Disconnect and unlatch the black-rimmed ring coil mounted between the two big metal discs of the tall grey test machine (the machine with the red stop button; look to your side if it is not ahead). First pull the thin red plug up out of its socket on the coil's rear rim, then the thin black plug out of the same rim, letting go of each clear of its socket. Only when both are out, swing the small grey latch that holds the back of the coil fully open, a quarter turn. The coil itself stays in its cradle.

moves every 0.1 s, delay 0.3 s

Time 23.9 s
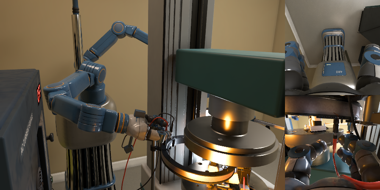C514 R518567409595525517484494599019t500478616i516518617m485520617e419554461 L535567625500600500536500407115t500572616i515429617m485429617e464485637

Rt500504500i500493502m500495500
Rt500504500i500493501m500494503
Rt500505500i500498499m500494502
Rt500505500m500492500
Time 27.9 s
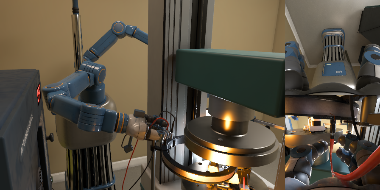C514 R518567410595525517484494599016t500480616i516520616m485518617e419554462 L535567625500600500536500407115t500572616i515429617m485429617e464485637

Ri499500501
R501500500t500502501i499497501m500498501
R503501501t500501500i500501500m500500501
R503501501t500505498i500497499m500497499
Rt500504500i500496500m500496500
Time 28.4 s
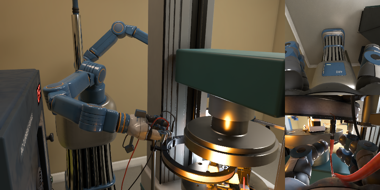C514 R519568410595525517484494599017t500480616i515520617m485519617e419554461 L535567625500600500536500407115t500572616i515429617m485429617e464485637

Rt500505500m500495500
Ri500496501m500495501
Rt500498500i500495502m500494503
Ri500494503m500493502
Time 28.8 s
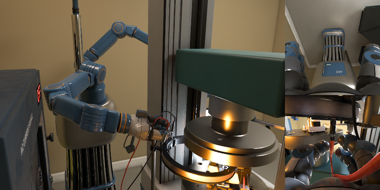C514 R520568410595525517484494598010t500484616i515517617m485516618e420554461 L535567625500600500536500407115t500572616i515429617m485429617e464485637

Ri500493501m500493500
Ri500492499m500493497
hold
Rt500502499i500497498m500499499
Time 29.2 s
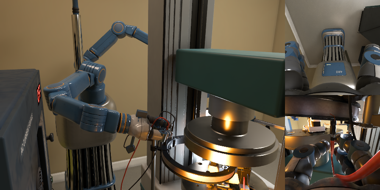C514 R520568410595525517484494598007t500483616i515514621m485512621e420554461 L535567625500600500536500407115t500572616i515429617m485429617e464485637

Rt500508496i500493496m500494497
Rt500513492i500488492m500489494
Rt500515491i500486491m500487493
hold
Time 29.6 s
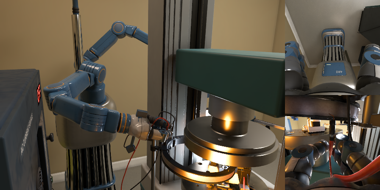C514 R520568410595525517484493598003t500483616i515509620m485508619e420554461 L535567625500600500536500407115t500572616i515429617m485429617e464485637

hold
Rt500512492
Rm500488493
R499498500
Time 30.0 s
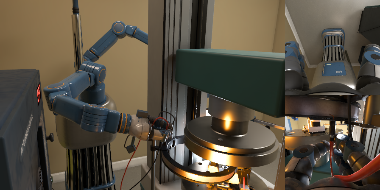C514 R520568410595525517484494599000t500485614i515509620m484507619e420554461 L535567625500600500536500407115t500572616i515429617m485429617e464485637

R498496499
R498493499
R499490500
R499488500
R499487500
R499492500
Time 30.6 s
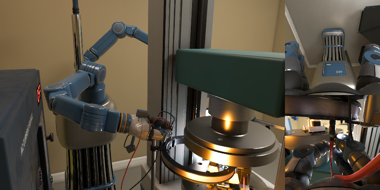C514 R520567410595525517484493598000t500485614i516509620m485507619e420554461 L535567625500600500536500407115t500572616i515429617m485429617e464485637

hold
hold
hold
hold
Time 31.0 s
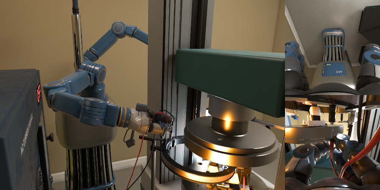C514 R520563410595525517484494599000t500486614i515509619m484507619e420552461 L535567625500600500536500407115t500572616i515429617m485429617e464485637

hold
hold
hold
R500501488501504499500
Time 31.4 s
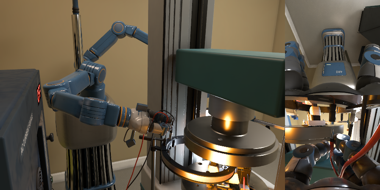C514 R520563410595525517484494599000t500486614i515509619m484507619e420552461 L535567625500600500536500407115t500572616i515429617m485429617e464485637

R501502475502509498500
R505506470503511497500
R508511470504511497500
R510515477504510497500
R509517485503508497500
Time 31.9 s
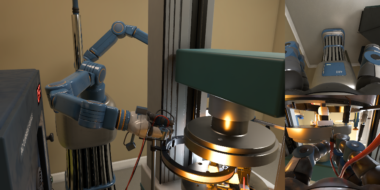C514 R520564403597523509492492599000t500486614i515509619m484507619e422552461 L535567625500600500536500407115t500572616i515429617m485429617e464485637

R505517491
R501514496e507502499
R500508499
hold
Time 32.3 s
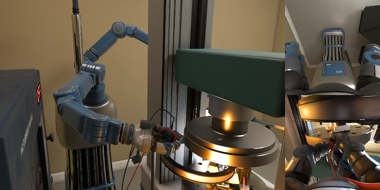C514 R524572393598518498505487599000t500486614i515509619m484507619e431559461 L535567625500600500536500407115t500572616i515429617m485429617e464485637

R500500500
hold
Rt500511493i500487492
Rt500508496i500492495m500495497
Rt500501500i500501498m500503498
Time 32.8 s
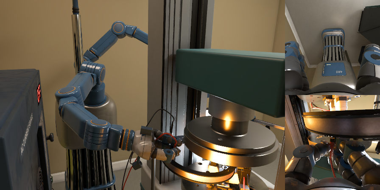C514 R524574393598518498505487599000t500486614i515509619m484507619e431558460 L535567625500600500536500407115t500572616i515429617m485429617e464485637

Rt500496502i500508498m501506497
Rt500494502m501510499
Rt500494502i500511500m500512500
Rt500497501i500506499m500508500
Ri500503500m500504500
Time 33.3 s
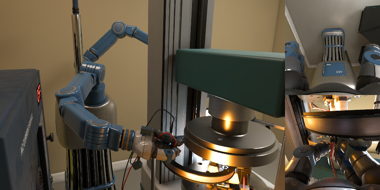C514 R525574393598518498505487599001t500486614i515510619m484508618e431558460 L535567625500600500536500407115t500572616i515429617m485429617e464485637

Rt500498500i500502500m500503500
R497499498501502502500t500497500i500502500m500503500
R494499496503505505500i500503500m500503500
R492499496503505506500t500494500i500506500m500506500
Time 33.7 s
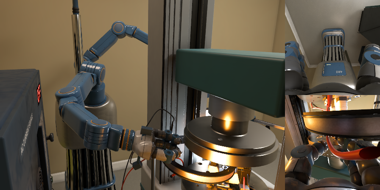C514 R525574393598518498505487599014t500481616i515518617m485517617e431558460 L535567625500600500536500407115t500572616i515429617m485429617e464485637

R492499496503505506500t500497500i500503500m500503500
R493499496503505506500t500493500i500508500m500508500
R493499496503505506500t500498500i500503500m500503500
R493498496503505506500t500493500i500508500m500508500
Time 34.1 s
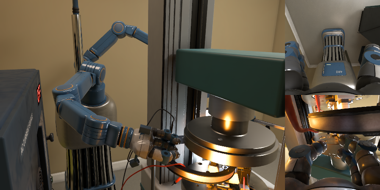C514 R522573391597525492512484598022t500477616i515521617m485521617e427554460 L535567625500600500536500407115t500572616i515429617m485429617e464485637

R493498496503505506500t500489500i500511500m500511500
R496499497t500489500i500511500m500511500
hold
R500500500500500501500
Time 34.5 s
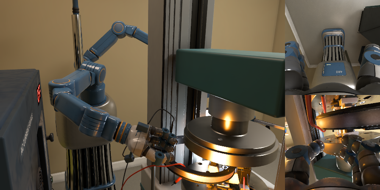C514 R519573390593533487520481596030t500473616i515526617m485526617e424549460 L535567625500600500536500407115t500572616i515429617m485429617e464485637

hold
R499500500
R497499500
R489494502497501504500
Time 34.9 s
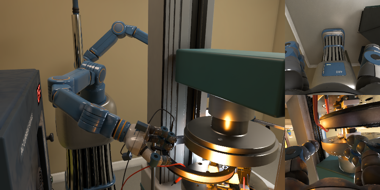C514 R519573389592537485523480595050t500463616i515535617m485535617e424547460 L535567625500600500536500407115t500572616i515429617m485429617e464485637

R478487506494502508500
R467481511493503511500
R461477515493504513500
R461477520496505512500
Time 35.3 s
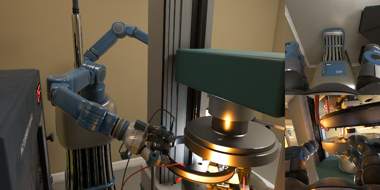C514 R516572389591539484525483595052t500462616i515536617m485536617e421544460 L535567625500600500536500407115t500572616i515429617m485429617e464485637

R465478524499505509500
R470480523500505506500
R475484520501505505500
R486491512
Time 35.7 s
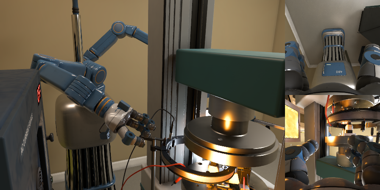C514 R501563396581552474533497594052t500462616i515536617m485536617e405524467 L535567625500600500536500407115t500572616i515429617m485429617e464485637

R496497503
hold
R501500499
R500499501500500500500
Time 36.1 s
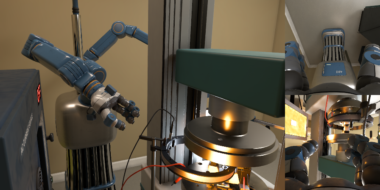C514 R490556405575558469539499592052t500462616i515537617m485536617e397509477 L535567625500600500536500407115t500572616i515429617m485429617e464485637

hold
R502501505500499499500
R505503514500497498500
R509505522499494497500
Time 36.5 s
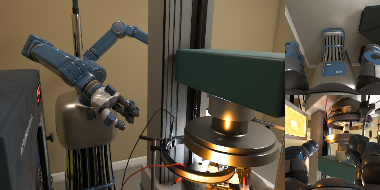C514 R490556405575558469539499592052t500462616i515537617m485536617e397509477 L535567625500600500536500407115t500572616i515429617m485429617e464485637

R514507527499491495500e491513499
R519508523499489492500
R524511513500488490500
R526513505500488489500t500505500i500495500m500495500
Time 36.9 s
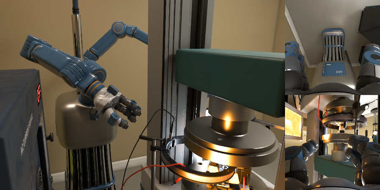C514 R492557410578556472534498594052t500462616i515536617m485536617e395511477 L535567625500600500536500407115t500572616i515429617m485429617e464485637

R527512501499487489500
R526509502500486490500t500510500i500490500m500490500
R525507503501486491500t500502500i500498500m500498500
R525505503501486492500t500506498i500495499m500495499
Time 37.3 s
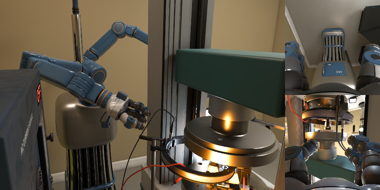C514 R502562417589544487517496598051t500463616i515536617m485536617e394528472 L535567625500600500536500407115t500572616i515429617m485429617e464485637

R524503503501485494500t500503500i500497500m500497500
R522503504501488496500t500505500i500495500m500496500
R520503506501493497500m500496501
R517503506501497498500t500504500i500496500m500496500
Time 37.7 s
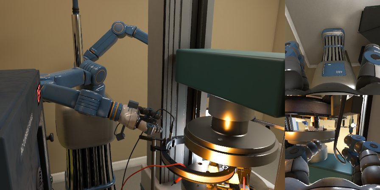C514 R514565418595531507494494600039t500469616i515530617m485530617e404547465 L535567625500600500536500407115t500572616i515429617m485429617e464485637

R515503505500499500500t500504500i500495500m500495500
R510502503t500502499i500498499m500497499
R505501501500500500500t500508496i500493497m500493497
Rt500501500i500499500m500499500
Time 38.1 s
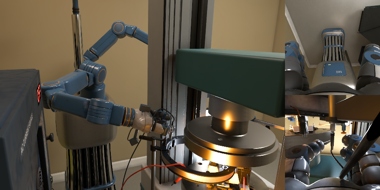C514 R523567420594526520481493598029t500474616i515525617m485526617e416553462 L535567625500600500536500407115t500572616i515429617m485429617e464485637

Rt500505499i500496499m500496499
Rt500507497i500494498m500494498
R499499500t500499502i500500501m500500501
R498499501t500500501i500500501m500499500
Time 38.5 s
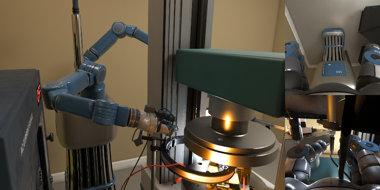C514 R526568421594526520481493598020t500478614i515521616m485521616e417553462 L535567625500600500536500407115t500572616i515429617m485429617e464485637

Rt500497503i500502502m500502502
Rt500502501i500497501m500497501
Rt500503501m500497501
Rt500504500i500496500m500496500
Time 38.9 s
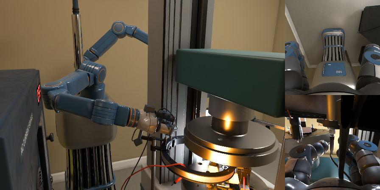C514 R525567421594526520481493598016t500480614i515519616m485519616e417553462 L535567625500600500536500407115t500572616i515429617m485429617e464485637

Rt500505500i500495500m500495500
Rt500505500i500495500m500495501
Rt500499500i500494502m500494502
Ri500493502m500493502
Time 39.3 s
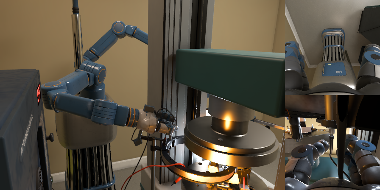C514 R525567421594526520481493598012t500482616i515517617m485517617e416553462 L535567625500600500536500407115t500572616i515429617m485429617e464485637

Rt500498500i500493501m500492500
Rt500499500i500493499
Rm500494498
Rt500502499i500499499m500499499
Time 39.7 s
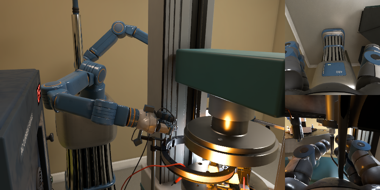C514 R525567421594526520481493598007t500483616i515513620m485513621e416553462 L535567625500600500536500407115t500572616i515429617m485429617e464485637

Rt500508496i500494497m500495497
Rt500513492i500489494m500489494
Rt500516490i500485492m500487492
Rm500487492
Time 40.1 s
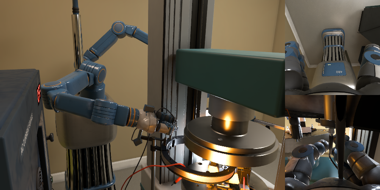C514 R525567421594526520481493598005t500482616i515510620m485509620e416553462 L535567625500600500536500407115t500572616i515429617m485429617e464485637

Ri501485492
Rt500516490
hold
hold
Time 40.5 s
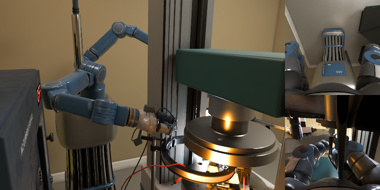C514 R525567421594526520481493598001t500484615i515508620m485506619e416553462 L535567625500600500536500407115t500572616i515429617m485429617e464485637

R500497499
R501494499
R501490499
R501487499
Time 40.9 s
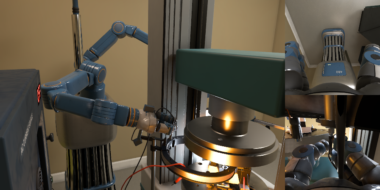C514 R525567421594527520481493598001t500483616i515508619m485506619e416553462 L535567625500600500536500407115t500572616i515429617m485429617e464485637

R501486499
R501489500
R501495500
hold
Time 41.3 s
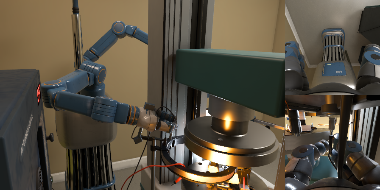C514 R525565421594527520481493598001t500483616i515508619m485506619e417551462 L535567625500600500536500407115t500572616i515429617m485429617e464485637

hold
hold
R495500490500503499500
R492501480501506498500
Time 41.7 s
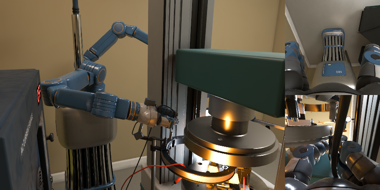C514 R526562420594527520481493598001t500483616i515507619m485506619e417550462 L535567625500600500536500407115t500572616i515429617m485429617e464485637

R490502472502508498500
R490503468502509498500
R494505468502508497500
R500507470502508497500
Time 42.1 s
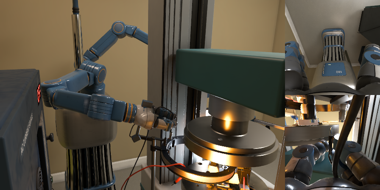C514 R523562413596524513489492599001t500483616i515507619m485506619e417551462 L535567625500600500536500407115t500572616i515429617m485429617e464485637

R505510473503508497500
R508511476502506497500
R507513482502505498500
R505514487
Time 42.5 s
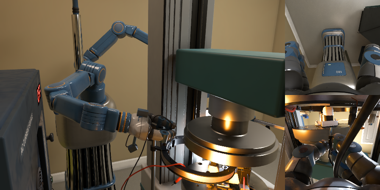C514 R522566399598520502500488599001t500483616i515507619m485506619e423555461 L535567625500600500536500407115t500572616i515429617m485429617e464485637

R502514492500502499500
R501513496e505503500
R500508499
hold
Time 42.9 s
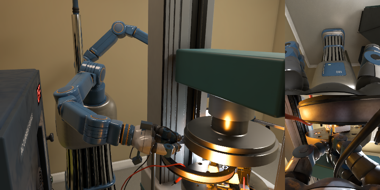C514 R524571393598518498504487599001t500483616i515507619m485506619e430558461 L535567625500600500536500407115t500572616i515429617m485429617e464485637

hold
hold
Rt500512493i500493496m500494496
Rt500504498i500503499m500504499
Rt500498500i500508498m500511499
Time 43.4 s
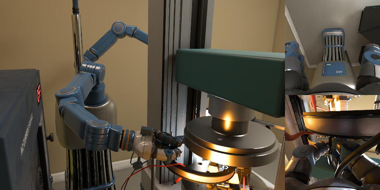C514 R525574393598517497505487599001t500483616i515507619m485506618e431559461 L535567625500600500536500407115t500572616i515429617m485429617e464485637

Ri500511498m500512498
Rt500497500i500512496m500508497
Rm500509498
Rt500499500i500505499m500504500
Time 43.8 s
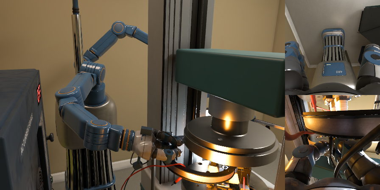C514 R525574393598517497505487599006t500482616i515510619m485512618e431559461 L535567625500600500536500407115t500572616i515429617m485429617e464485637

R499500499501500501500t500497500i500504501m500505501
R496499498502502503500t500498500
R494499497502504505500t500495500i500504501m500505501
R492499496503505506500t500495500i500505501m500505501
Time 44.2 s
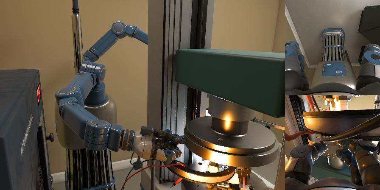C514 R525574393598517497505487599015t500480616i515519616m485518616e431559461 L535567625500600500536500407115t500572616i515429617m485429617e464485637

R492498496503505506500t500496500i500503500
R493499496503505507500t500492500i500508500m500508500
R493499495503505507500t500497500i500503500m500503500
R493498496503505506500t500493500i500508500m500507500
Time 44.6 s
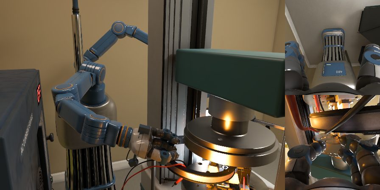C514 R522573391596526491513483598025t500475616i515523617m485523617e427554460 L535567625500600500536500407115t500572616i515429617m485429617e464485637

R493499496502505505500t500490500i500511500m500510500
R496500498501503503500m500510500
hold
hold
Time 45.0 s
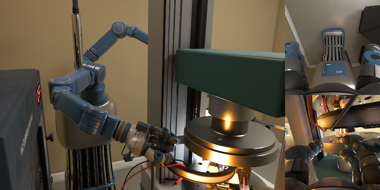C514 R519573389592535485523481595038t500469616i515529617m485529618e424547460 L535567625500600500536500407115t500572616i515429617m485429617e464485637

hold
R492493505498500503500t500504500i500496500m500496500
R484487511495500505500t500510500i500490500m500490500
R477483520493501507500t500512500i500488500m500488500
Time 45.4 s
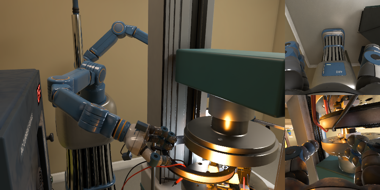C514 R518573389592536485523481595052t500462616i515536617m485536618e423547460 L535567625500600500536500407115t500572616i515429617m485429617e464485637

R475483527492501509500t500512500i500488500m500488500
R479487534494501508500t500503499i500498499m500497499
R484493540497502507500t500508497i500494498m500493497
R489499543499503505500t500503500i500496500m500497500
